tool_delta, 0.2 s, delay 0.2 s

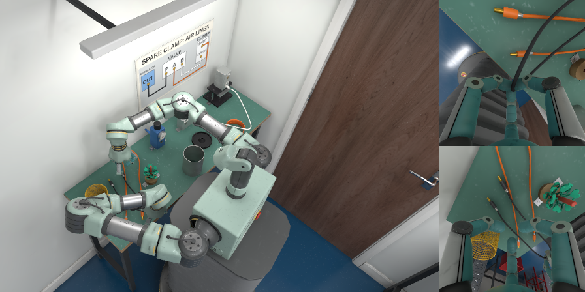R -258 1237 819, 0 100 0, 87 0 -49, 26, tips 0 -21 133, 18 11 133, -19 11 133. L -108 1328 645, -14 98 16, -64 -21 74, 0, tips 0 8 131, 5 -3 131, -7 -5 133. Base. Camera 2188, 11 78 62, 99 -14 0

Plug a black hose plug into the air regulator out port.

R507498496500500512501t500500499i500500500m500500500 L490500522510501490500t500493495i492505493m511508491 B500500500
